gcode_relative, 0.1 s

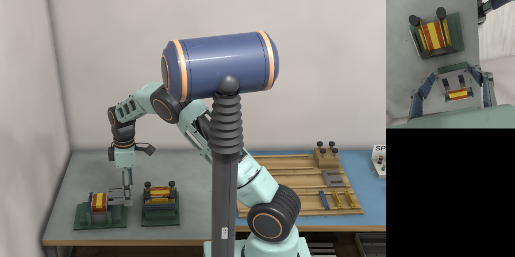R 427 383 99, 0 0 -100, -100 -3 0, 96. Base. Camera -963 244 1170, 85 -4 -52, -6 -100 -1

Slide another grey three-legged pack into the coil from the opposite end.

G91 G1 X-0.3 Y-0.1 Z-1.0 A0.0 B0.0 C0.0 S86.3
